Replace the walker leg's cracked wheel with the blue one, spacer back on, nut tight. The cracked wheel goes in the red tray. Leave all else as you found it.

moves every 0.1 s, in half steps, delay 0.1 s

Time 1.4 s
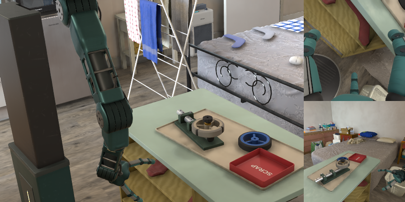C524 R469745625557562554574491433148t500416653i573542653m427542653e462648558

hold
R493500510502502501500t500506500i495497500m505497500
R483500524503506502500t500512500i490494500m510494500
R474496548505510503500t500511500i490494500m510494500
R467494567504512505500t500508500i491495500m509495500
R470490584505514506500t500506500i491495500m509495500
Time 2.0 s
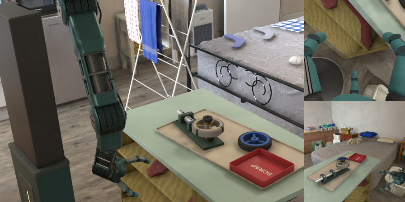C524 R465745634558562552570494428125t500429653i561535653m439535653e454651560

R477484591506514509500t500505500i491495500m509495500
R489478592505514511500t500506500i491495500m509495500e440522529
R501472589505514511500t500507500i491495500m509495500
R511468584503514510500t500508500i490494500m510494500
R518464579502512511500t500508500i490494500m510494500
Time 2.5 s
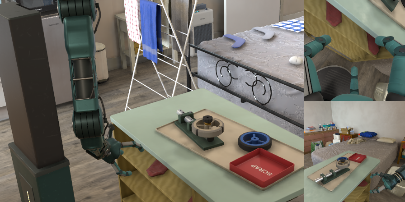C524 R463739658560565547559503420096t500439653i547527653m453527653e440657568

R525460572504510512500t500508500i490494500m510494500
R531458564504510512500t500508500i490494500m510494500
R538456557502510511500t500508500i489494500m511494500
R542452552502510511500t500510500i494497500m506497500
R546450542502510511500t500512500i495497500m505497500
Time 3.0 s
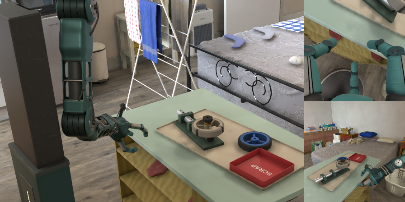C524 R472727675557571542551511414065t500453653i532519653m468519653e432660578

R549448537502510511500t500512500i497498500m504498500
R551446531501508513500t500504499i493496498m507496498
R551442524501508513500t500514495i480489492m520489492
R553440518502508511500t500503499i498499499m502499499
R554440511502508511500t500510498i493496497m507496497
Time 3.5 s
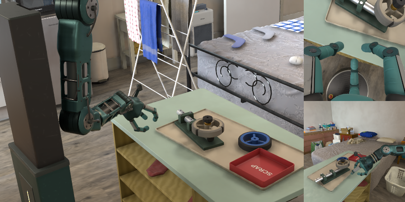C524 R485713682552576539542517411032t500470650i519511649m481511649e430662588

R553436505504508512500t500497503i510506504m490506504
R550434501504508512500t500497502
R551434497502508511500
R550434491500508510500
R548432487503506510500
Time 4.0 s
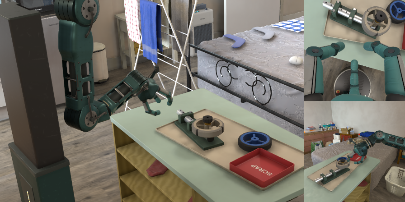C524 R499695682546581537534523409049t500467653i528516653m472516653e433664597

R548430485503506510500
R545428481501506508500
R543428477501506508500
R540432474503506507500
R537436475501506506500
